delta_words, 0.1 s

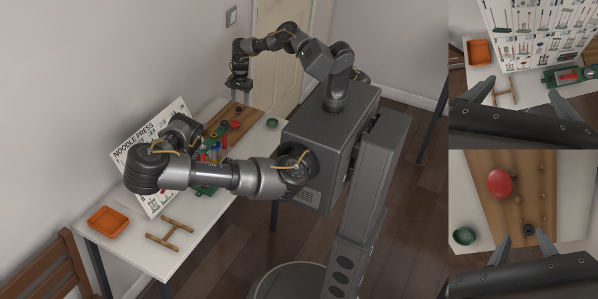R 66 1239 1770, 0 100 0, -89 0 46, 52. L -178 1070 1123, -28 87 40, 82 0 58, 110. Base. Camera 1322, 0 66 75, 100 1 0

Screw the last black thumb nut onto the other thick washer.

R right 4 down 16 away 16 ccw 3 L right 0 tipaway 0 B500500500
